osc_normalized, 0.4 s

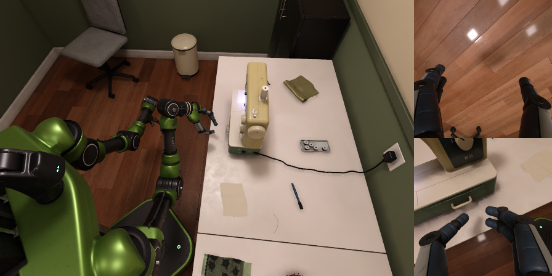R 589 69 842, 31 -61 -73, -90 -44 -3, 29, tips 0 -34 145, 12 13 144, -12 11 143. L 442 594 405, 0 0 -100, -100 0 0, 126, tips 0 75 145, 12 -74 147, -12 -74 147. Camera 239 -391 1690, 30 44 -85, 78 -63 -4

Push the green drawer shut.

[-0.146, 0.141, 0.286, 0.000, 0.000, 0.000, -0.86, 0.000, -0.204, 0.002, 0.000, 0.220, -0.004, 0.000, 0.226, 0.000, 0.001, -0.001, 0.000, 0.000, 0.000, 0.000, -1.00, 0.000, 0.000, 0.000, 0.000, 0.000, 0.000, 0.000, 0.000, 0.000]
